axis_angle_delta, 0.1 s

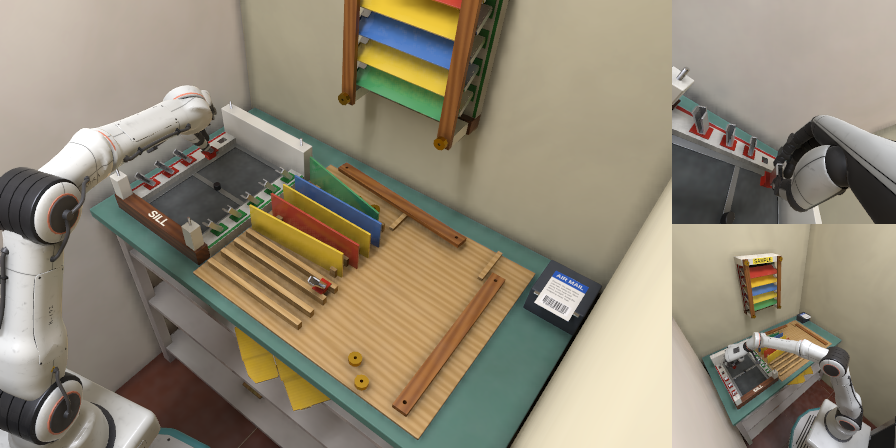R 781 156 139, 36 -5 -93, 55 82 17, 9, tips 21 52 175, 34 87 178, 9 78 175, -14 61 79, -32 60 72. Base. Camera -129 -638 1034, 64 28 -72, 42 -91 2

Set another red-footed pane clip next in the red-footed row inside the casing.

position: 3.1 3.7 -0.6; rotation: 0.26 -0.91 0.32 1.4; gripper: 0.0; thumb: 0.3 1.0 -0.3; index: -0.2 -1.0 -0.3; middle: 0.0 0.0 0.0; ring: 0.0 0.0 0.0; little: 0.1 0.0 0.0
